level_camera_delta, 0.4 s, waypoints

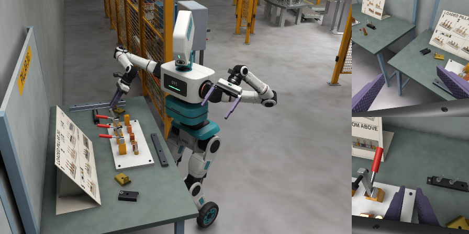R -400 964 1868, -52 83 -20, -34 1 94, 27. L 203 780 1464, -55 60 -59, -81 -19 56, 128. Base. Camera 1130, 0 49 87, 100 -1 0

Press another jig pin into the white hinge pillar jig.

R391488597504506489505 L500500500500500500500 B500500500
